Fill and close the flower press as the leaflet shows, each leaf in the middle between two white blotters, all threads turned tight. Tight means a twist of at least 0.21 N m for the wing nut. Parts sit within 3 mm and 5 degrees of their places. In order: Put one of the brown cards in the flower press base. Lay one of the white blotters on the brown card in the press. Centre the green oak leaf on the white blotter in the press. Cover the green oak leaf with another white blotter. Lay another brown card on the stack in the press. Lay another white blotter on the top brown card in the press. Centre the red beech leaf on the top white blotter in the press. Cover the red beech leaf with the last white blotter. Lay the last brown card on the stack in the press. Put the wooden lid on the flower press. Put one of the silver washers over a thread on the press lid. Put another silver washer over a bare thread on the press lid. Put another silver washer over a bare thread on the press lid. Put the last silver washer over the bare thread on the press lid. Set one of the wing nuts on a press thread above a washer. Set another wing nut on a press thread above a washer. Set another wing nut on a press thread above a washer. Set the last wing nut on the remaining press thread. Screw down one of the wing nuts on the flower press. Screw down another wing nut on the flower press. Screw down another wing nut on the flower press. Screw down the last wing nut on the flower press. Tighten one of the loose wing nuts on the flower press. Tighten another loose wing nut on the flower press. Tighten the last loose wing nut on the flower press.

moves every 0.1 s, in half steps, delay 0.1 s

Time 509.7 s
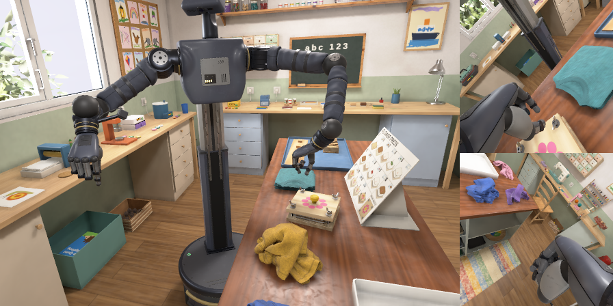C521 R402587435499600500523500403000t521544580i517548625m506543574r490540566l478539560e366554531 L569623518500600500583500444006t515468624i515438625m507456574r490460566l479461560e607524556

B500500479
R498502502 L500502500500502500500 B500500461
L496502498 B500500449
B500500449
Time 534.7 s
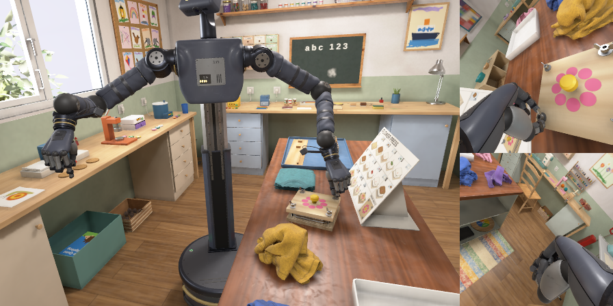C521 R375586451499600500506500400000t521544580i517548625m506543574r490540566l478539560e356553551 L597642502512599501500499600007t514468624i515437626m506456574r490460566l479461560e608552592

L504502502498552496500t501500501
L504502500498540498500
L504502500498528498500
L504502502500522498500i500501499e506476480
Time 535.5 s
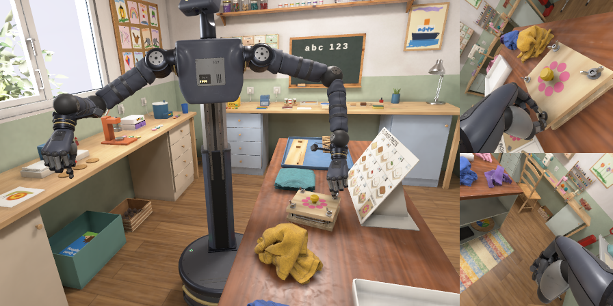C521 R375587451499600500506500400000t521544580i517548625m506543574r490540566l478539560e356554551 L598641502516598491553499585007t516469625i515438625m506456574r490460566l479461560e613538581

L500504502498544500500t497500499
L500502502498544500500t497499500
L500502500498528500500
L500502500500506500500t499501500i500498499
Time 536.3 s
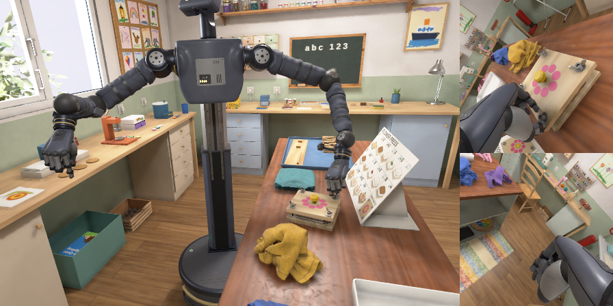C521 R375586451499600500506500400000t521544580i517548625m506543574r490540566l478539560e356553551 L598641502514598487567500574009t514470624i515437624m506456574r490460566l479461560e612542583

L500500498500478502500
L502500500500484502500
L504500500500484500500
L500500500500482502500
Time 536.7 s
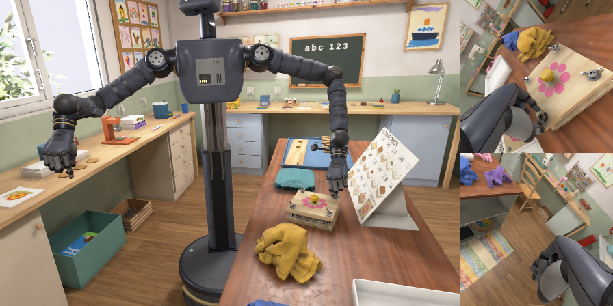C521 R375587450499600500506500400000t521544580i517548625m506543574r490540566l478539560e356553551 L598641502516598491551500586009t515470624i516436625m506456574r490460566l479461560e614537580

L498498500502480502500
L500498500502476502500
L502498496500472502500
L504496496502462504500t501499500i500501500e493522527
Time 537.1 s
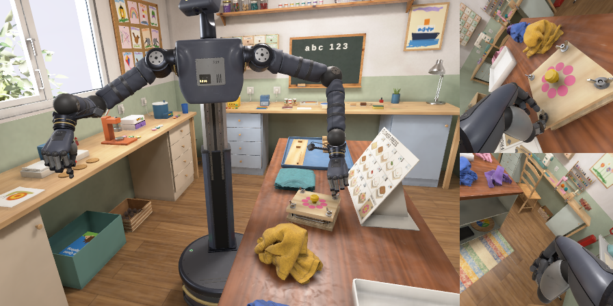C521 R375587451499600500506500400000t521544580i517548625m506543574r490540566l478539560e356553551 L598640502515599494538500593009t515470624i516436625m506456574r490460566l479461560e613539583

L502492496501444506500t501494499i501506499m500500499r500500499l500500499
L504488496501428510500t500499500i500501500m499500500r499500500l499500500
L506488499499410514500t500494498i500506498m500500499r500500499l500500499
L506486499494396516500t499503501i499498501m500500501r500500501l500500501e467564529
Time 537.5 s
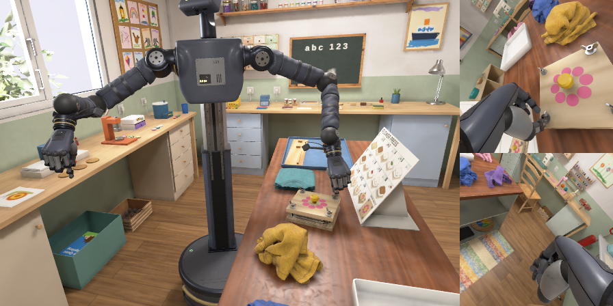C521 R375587450499600500506500400000t521544580i517548625m506543574r490540566l478539560e356553551 L598638502511599500500500600004t516467624i516439625m506456574r490460566l479461559e611546590

L506494501492390517500t500498500i500503500m500500499r500500499l501500500
L504500500488390517500t501494498i501506498m500500497r500500497l500500498
L502506504487390513500t500502500i500498500m500500501r500500501l501500500
L500504504485390509500i499495501m500500502r500500501l500500501e423592482
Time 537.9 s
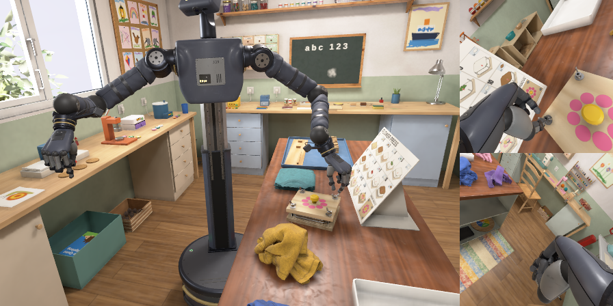C521 R375587451499600500506500400000t521544580i517548625m506543574r490540566l478539560e356553551 L599635502498600498429500571000t515465623i516443624m506456573r490460565l479461559e601562595

L496504502485388507500t499505502
L494504499486388503500t500502501
L492506499490390499500e411566425
L492506497494390497500e417548407
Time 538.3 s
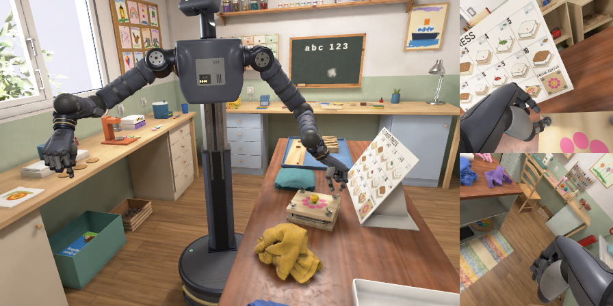C521 R375586451499600500506500400000t521544580i517548625m506543574r490540566l478539560e356554551 L599635503500599484400500496007t515469624i515438625m506456575r490460566l479461560e583581589

L493504493498388498500e420530392
L493508493502396500500e430512391
L493524493502436502500
L497540494502484502500
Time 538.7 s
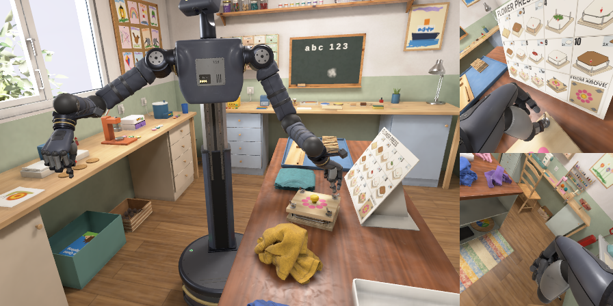C521 R375586451499600500506500400000t521544580i517548625m506543574r490540566l478539560e356553551 L599636503514598487434500425007t515469624i515438625m506456575r490460566l479461560e567588569

L502532498500542500500
L504514500498588500500
L504504502500610500500e576480606
L504502500504614502500
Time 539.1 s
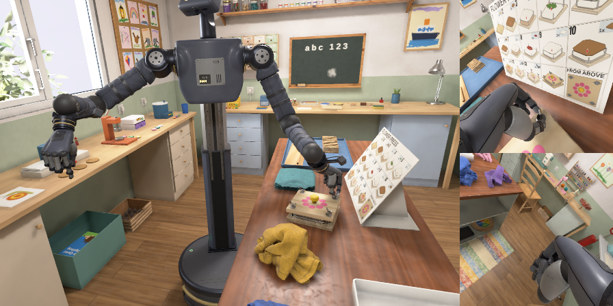C521 R375587450500600500506500400000t521544580i517548625m506543574r490540566l478539560e356553551 L599642502511598485419500441007t516469624i515438625m506456575r490460566l479461560e568588574

L502502496510614503500
L501502494514614501500e595428560
L501502494516614498500t497498499
L498502496517614494500
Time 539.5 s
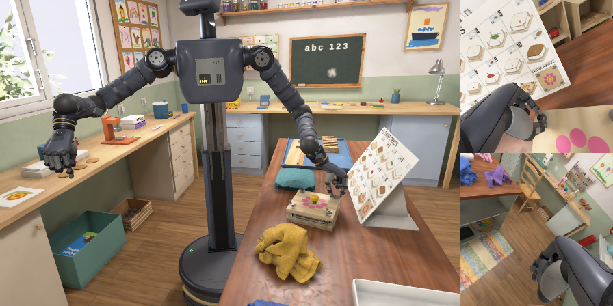C521 R375587451500600500506500400000t521544580i517548625m506543574r490540566l478539560e356553551 L599641502498599488402500519008t517470625i515437625m506456575r490460566l479461560e587578591

L496502498515612489500e582408508
L496502498514612485500t497498500
L496502498510612483500t498499500i500501500
L496502500506610484500t500495499i501506499m500500498r500500499l500500499
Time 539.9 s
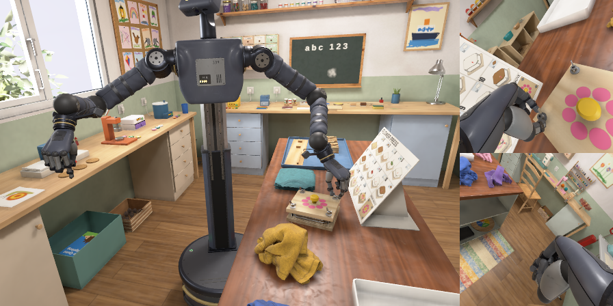C521 R375587451499600500506500400000t521544580i517548625m506543574r490540566l478539560e356554551 L598642502503600501447500585007t516469624i515437625m506456575r490460566l479461560e603560593

L498500502503596488500t500494498i501507498m500500497r500500497l501500497
L498500502501580490500t500496499i501505499m500500497
L498502502499566492500t499499500i500503499m500500497r500500497l501500497
L500502502498550496500t499500500i500501500m500500497r500499498
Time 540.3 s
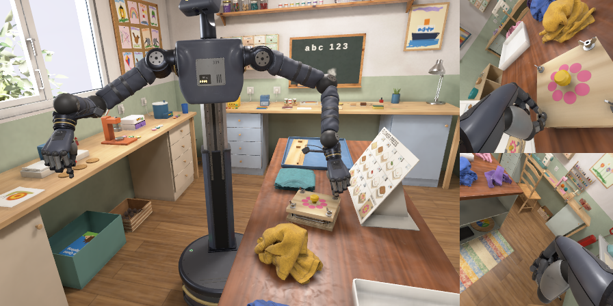C521 R375586451499600500506500400000t521544580i517548625m506543574r490540566l478539560e356554551 L598642502514599499514499599003t516466624i516440625m506456572r490460563l479461557e611545587

L500502502498538498500m500500499r500499499
L498502502498530500500t500501500i500501500r500500501l500500501
L496502502498520500500i500501500m500501502
L504502502500512498500i500499500r500500502l500500502
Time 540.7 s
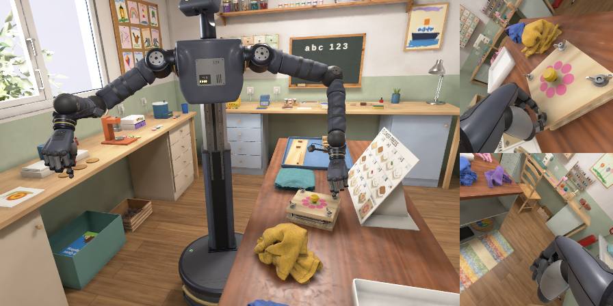C521 R375587451499600500506500400000t521544580i517548625m506543574r490540566l478539560e356554551 L598642502515599492544500590005t515468624i515440625m506456570r490459562l479461556e614536578

Re500498500 L504504502502512498500e500496498
L502504502500514500500m500500501
L498504502500518502500r500500501l500500501
L500502502498526502500m500500501
